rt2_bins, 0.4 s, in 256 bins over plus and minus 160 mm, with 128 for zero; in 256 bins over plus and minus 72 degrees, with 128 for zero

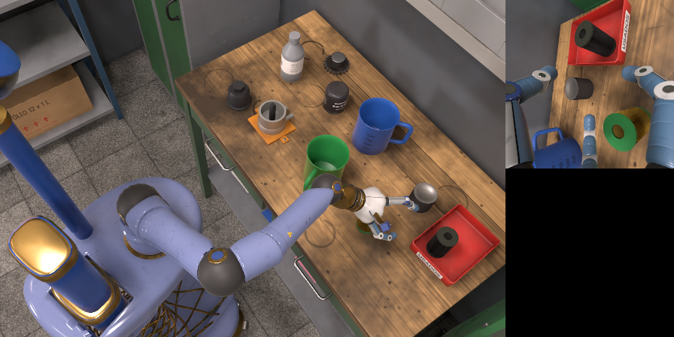R 480 -503 1031, 52 -62 -59, -39 45 -81, 89, tips 0 -53 146, 46 26 147, -46 26 147. Base. Camera -153 -541 2178, 38 32 -87, 63 -77 0

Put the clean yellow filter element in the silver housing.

0 109 185 126 126 126 132 94 128 128 128 128 128 128 128 128 128 128 128 128
